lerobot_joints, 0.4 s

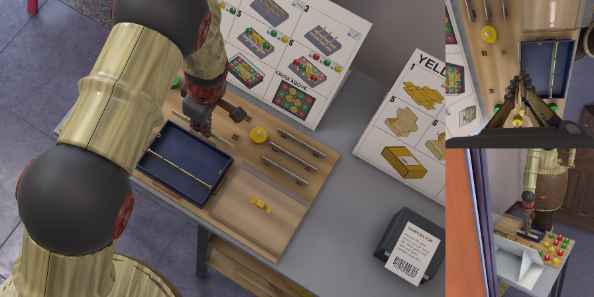R joints 9 34 41 87 1 17 -80, 547 -80 77, 1 0 -100, -94 34 -1, 1. Torso joints 410. Camera 3 -177 1347, 37 3 -93, 20 -98 5
{"j1.pos": 8.9, "j2.pos": 34.4, "j3.pos": 41.5, "j4.pos": 86.8, "j5.pos": 0.6, "j6.pos": 16.7, "j7.pos": -79.6, "grip.pos": 1, "t1.pos": 409.9}

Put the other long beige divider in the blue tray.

{"j1.pos": 7.6, "j2.pos": 31.3, "j3.pos": 45.1, "j4.pos": 92.1, "j5.pos": 1.0, "j6.pos": 11.2, "j7.pos": -78.7, "grip.pos": 0, "t1.pos": 409.8}
